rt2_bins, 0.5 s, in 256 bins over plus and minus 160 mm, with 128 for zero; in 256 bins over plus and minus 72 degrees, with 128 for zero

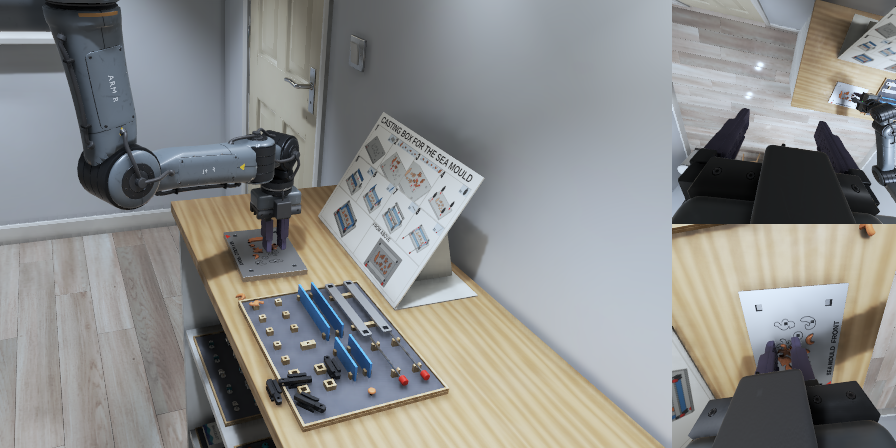R 383 -62 42, 0 0 -100, -100 -5 0, 22. L 440 374 555, 0 0 -100, 0 -100 0, 94. Base. Camera -6 -1152 665, 39 81 -44, 91 -40 8

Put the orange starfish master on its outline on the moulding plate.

0 128 128 124 128 128 123 203 128 128 128 128 128 128 0 128 128 128
